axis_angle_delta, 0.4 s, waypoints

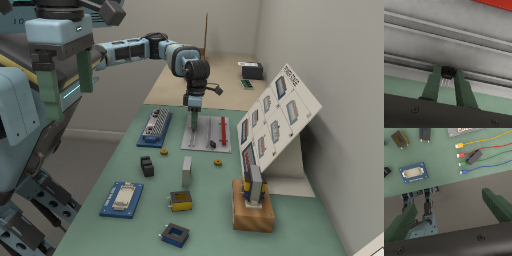R 339 -382 343, 0 0 -100, 0 -100 0, 110. L 509 226 26, 0 0 -100, 0 -100 0, 24. Base. Camera 557 -830 523, -5 90 -44, 100 7 5

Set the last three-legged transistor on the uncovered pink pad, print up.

left position: 0.0 0.0 0.0; rotation: -0.32 -0.95 -0.02 0.4; gripper: 1.8
